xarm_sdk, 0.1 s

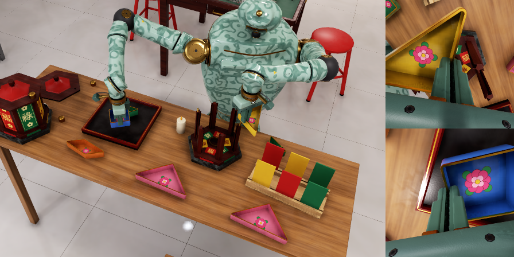R 301 -557 101, 0 0 -100, -99 -15 0, 3. L 459 -78 273, -1 0 -100, 45 -89 -1, 3. Base. Camera 1487 -399 1335, -68 9 -73, 7 100 5
right.set_servo_cartesian([301.0, -557.4, 101.2, -179.8, 0.2, -81.2])
right.set_gripper_position(20)
left.set_servo_cartesian([459.1, -77.8, 272.6, -179.6, 0.4, 26.6])
left.set_gripper_position(23)
base.move(0.0, 0.0, 0.0)

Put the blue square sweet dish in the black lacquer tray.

right.set_servo_cartesian([251.7, -580.1, 102.1, -180.4, 0.4, -73.7])
right.set_gripper_position(0)
left.set_servo_cartesian([459.1, -77.3, 273.0, -179.5, 0.4, 26.6])
left.set_gripper_position(0)
base.move(0.0, -0.2, 0.0)
